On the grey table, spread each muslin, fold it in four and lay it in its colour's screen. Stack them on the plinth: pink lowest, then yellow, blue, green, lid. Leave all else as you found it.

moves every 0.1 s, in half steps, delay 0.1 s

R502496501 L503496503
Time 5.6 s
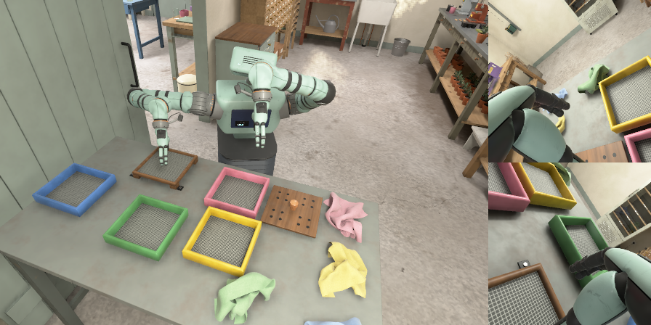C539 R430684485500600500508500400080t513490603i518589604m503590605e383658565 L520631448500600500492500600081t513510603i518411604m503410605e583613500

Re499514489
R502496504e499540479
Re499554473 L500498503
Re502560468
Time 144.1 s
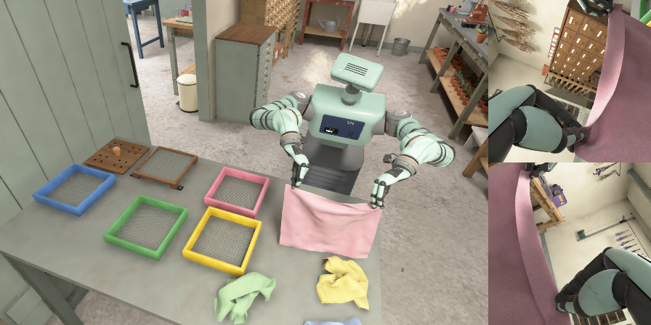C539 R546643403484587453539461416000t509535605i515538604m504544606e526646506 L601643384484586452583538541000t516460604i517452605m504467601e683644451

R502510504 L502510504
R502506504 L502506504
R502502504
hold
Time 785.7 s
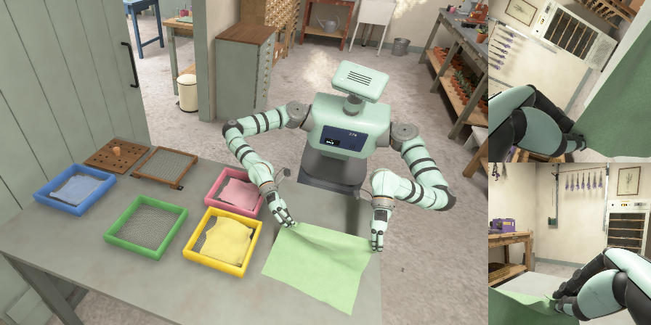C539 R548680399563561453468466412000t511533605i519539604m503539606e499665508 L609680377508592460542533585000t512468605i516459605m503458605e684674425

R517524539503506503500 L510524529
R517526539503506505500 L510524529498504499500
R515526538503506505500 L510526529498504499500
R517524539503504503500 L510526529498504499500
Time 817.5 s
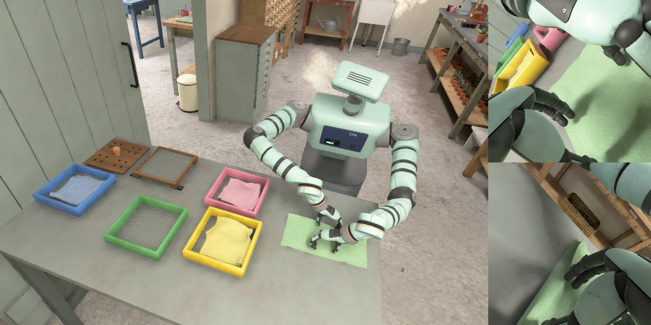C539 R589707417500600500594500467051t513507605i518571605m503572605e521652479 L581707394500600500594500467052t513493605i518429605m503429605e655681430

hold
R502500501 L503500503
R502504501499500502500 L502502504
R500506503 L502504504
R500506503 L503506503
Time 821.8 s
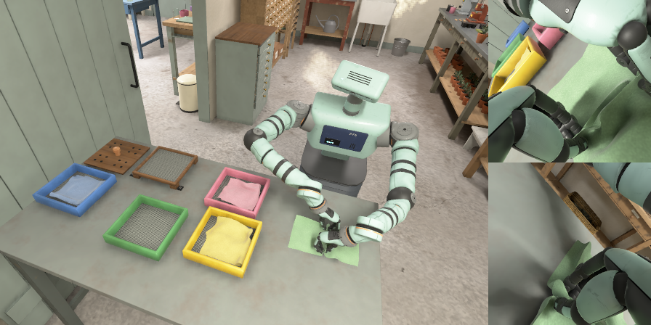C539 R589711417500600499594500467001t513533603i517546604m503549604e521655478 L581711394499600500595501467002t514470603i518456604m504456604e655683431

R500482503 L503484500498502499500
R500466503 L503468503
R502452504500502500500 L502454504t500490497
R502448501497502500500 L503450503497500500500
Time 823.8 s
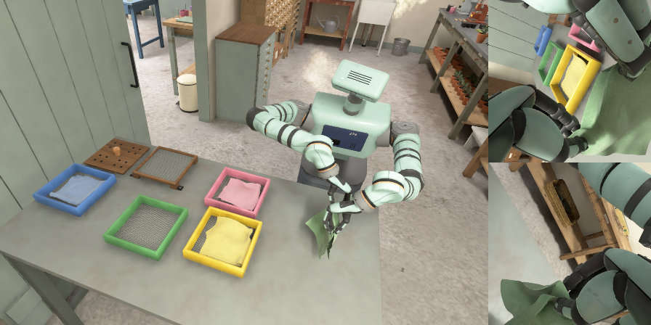C539 R584667405489595470594501467001t512534603i517546604m503549604e523632482 L576667382489594469594500466000t514470604i518457605m504457605e651658428

R495474491492500501500 L496474492493500502500
R498484496m500497499 L500486497494500501500
R502492501499500502500
R503496503 L502496504
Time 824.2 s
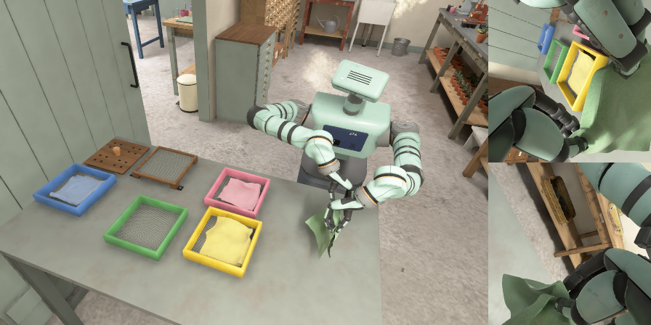C539 R583663403488593465594500467001t512534603i517546604m503549604e523631483 L575663380488593464594499466000t514470604i518457605m504457605e649654429

hold
Ri500494498m501497499
hold
hold
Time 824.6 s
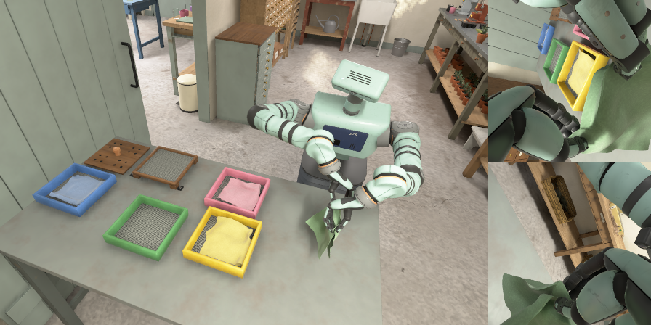C539 R583663403487593465594501467001t512533603i517546604m503549605e523631482 L575663380488593464594499466000t514470604i518457605m504457605e649654429

hold
hold
hold
hold
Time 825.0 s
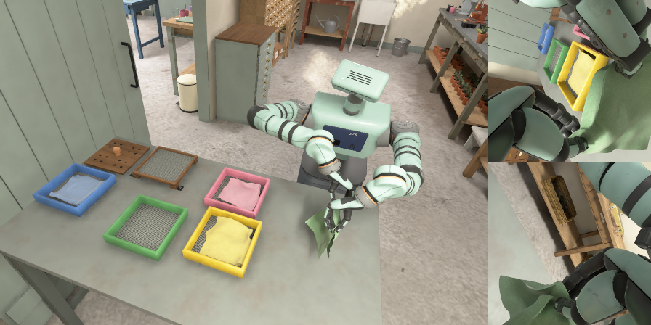C539 R583663403487593465594501467001t512533603i518546604m504549605e523631482 L575663380488593464594499466000t514470604i518457605m504457605e649654429

hold
hold
hold
hold
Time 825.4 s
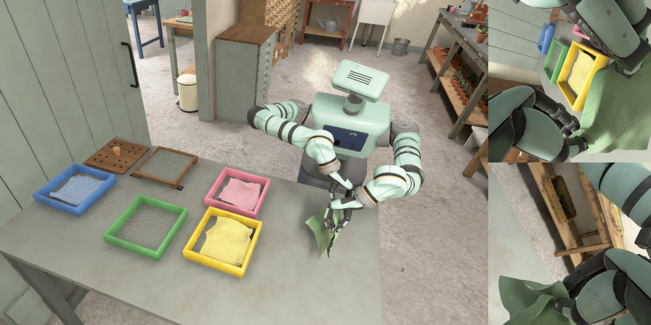C539 R583663403487593465594500467001t512533603i518546604m504549605e523631482 L575663380488593464594499466000t514470604i518457605m504457605e649654429

hold
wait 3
B500499500
B501494500
B501487500
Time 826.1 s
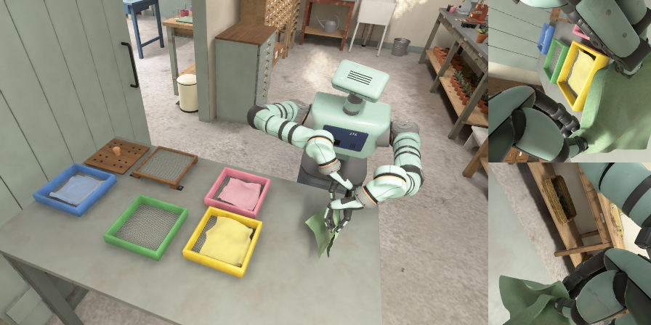C539 R583663403487593465594501467001t512533603i518546604m504549605e522631483 L574663380488593464594499466000t514470604i518457605m504457605e648654429

B502481500
L495498506500500500500 B503474500
B504468500
B504462500
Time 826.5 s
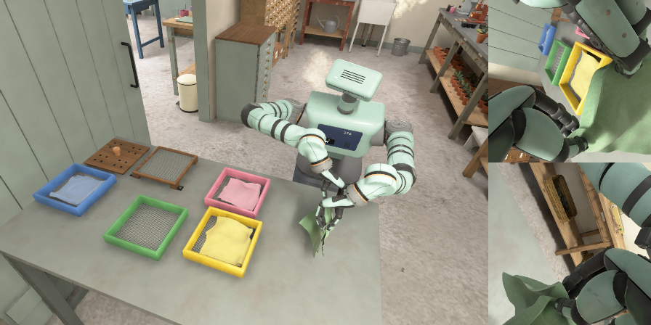C539 R573663405487593465594501467001t512533603i518546604m504549605e512631485 L565663382487593464594500466000t514470604i518457605m504457605e637654432

B505456500
B506451500
B506447500
B506442499
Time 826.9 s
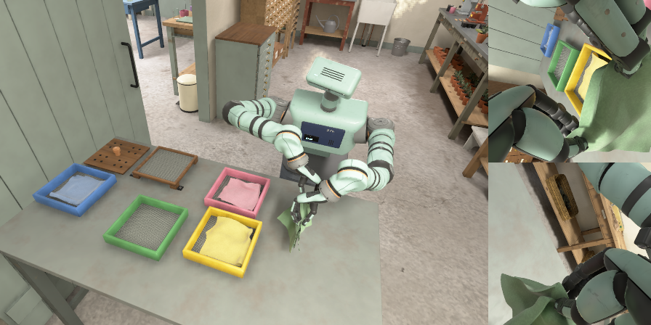C539 R557663409487593465594501467001t512533603i518546604m504549605e497631489 L549663386487593464594500466000t514470604i518457605m504457605e622654435

B507438499
B508436500
B508433500
B508431500
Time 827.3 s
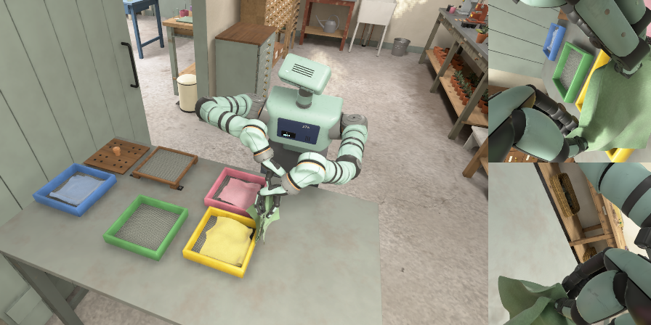C539 R530663415487593465594501467001t512533603i518546604m504549605e470631495 L522663392487593464594500466000t514470604i518457605m504457605e596654441

L502496504 B508429500
B508429500
B508429500
B508429499
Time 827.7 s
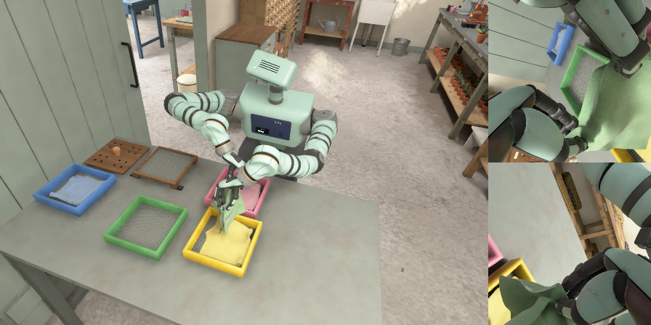C539 R495663423487593465594500467001t512533603i518546604m504549605e432631503 L487663400488593464594500466000t514470604i518457605m504457605e558654450

B508430499
B508433500
B508435500
B507438500
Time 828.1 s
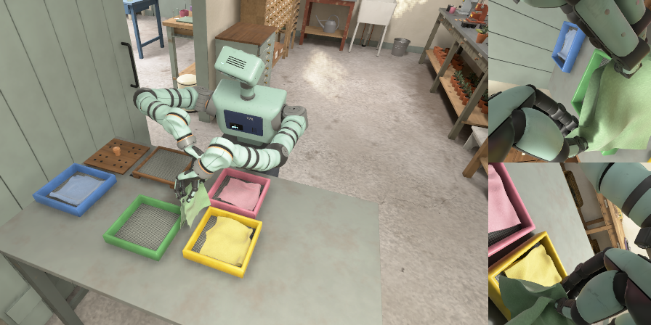C539 R468663429487593465594500467001t512533603i518546604m504549605e410631509 L460663406488593464594500466000t514470604i518457605m504457605e535654455

B506442500
B506446500
B506450500
B505455500
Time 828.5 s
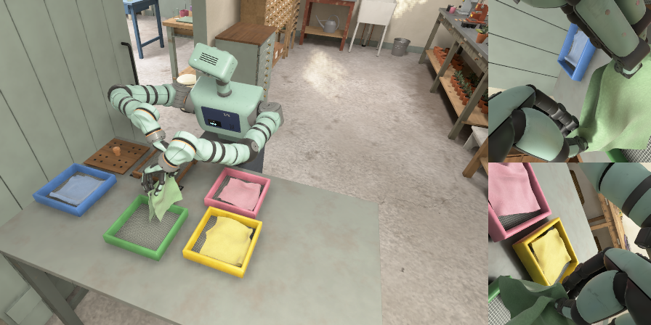C539 R440663436487593465594500467001t512533603i518546604m504549605e379631516 L432663413488593464594499466000t514470604i518457605m504457605e504654462

B504461500
B504467500
B503473500
B502480500
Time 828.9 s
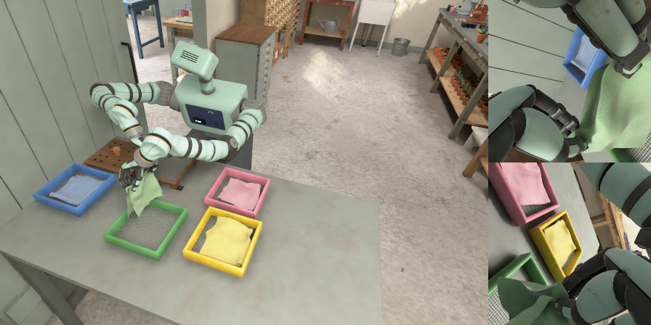C539 R425663439487593465594500467001t512533603i518546604m504549605e367631519 L417663416488593464594499466000t514470604i518457605m504457605e492654465

B502486500
B501493500
hold
hold
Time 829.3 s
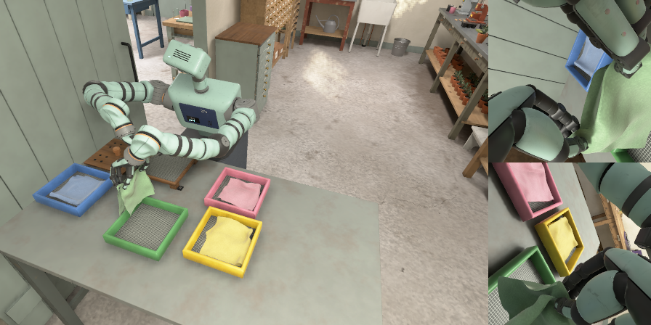C539 R419663441487593465594500467001t512533603i518546604m504549605e360631520 L411663418488593464594499466000t514470604i518457605m504457605e486654467

hold
hold
hold
hold
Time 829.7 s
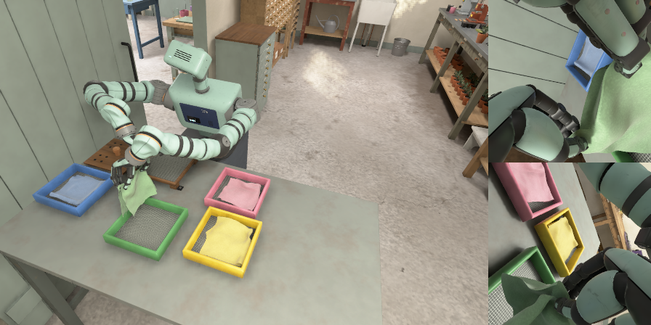C539 R420663441487593465594501467001t512533603i518546604m504549605e360631520 L412663418487593464594500466000t514470604i518457605m504457605e486654467

hold
hold
hold
hold
